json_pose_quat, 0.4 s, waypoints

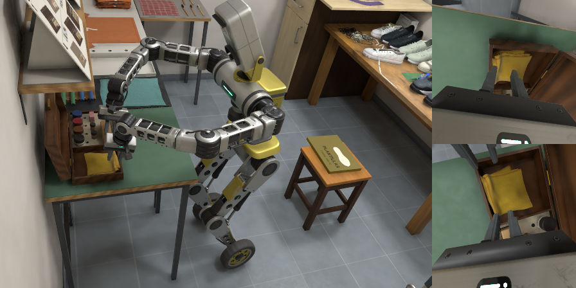R 571 -104 899, 26 33 -91, 95 -24 19, 18. L 587 17 895, 15 -26 -95, 95 -23 21, 30. Base. Camera 885 1103 1965, -43 -63 -65, -88 46 14
{"right": {"position": [0.571, -0.104, 0.899], "rotation": [0.045, -0.758, -0.616, -0.210], "gripper": 0.018}, "left": {"position": [0.587, 0.017, 0.895], "rotation": [0.150, 0.785, 0.601, -0.019], "gripper": 0.030}, "base": [0.000, 0.000, 0.000]}

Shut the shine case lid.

{"right": {"position": [0.593, -0.147, 0.958], "rotation": [-0.067, -0.842, -0.445, -0.296], "gripper": 0.072}, "left": {"position": [0.587, 0.065, 0.928], "rotation": [0.156, 0.858, 0.461, 0.164], "gripper": 0.060}}
